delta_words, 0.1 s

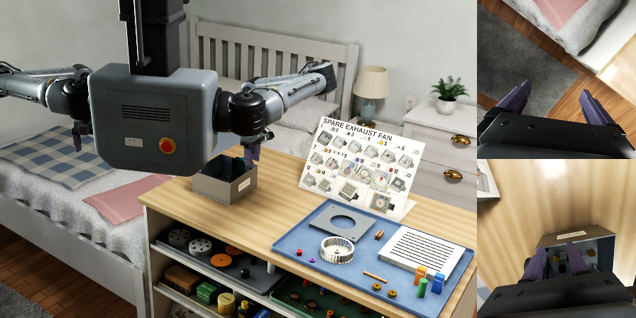R 67 860 1762, 1 100 3, -58 3 -81, 40. L -541 822 1752, 0 100 1, 98 0 -21, 94. Base. Camera 1004, 1 44 90, 100 -2 0

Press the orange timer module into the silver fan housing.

R right 36 down 2 near 40 ccw 7 L right 0 B500500500
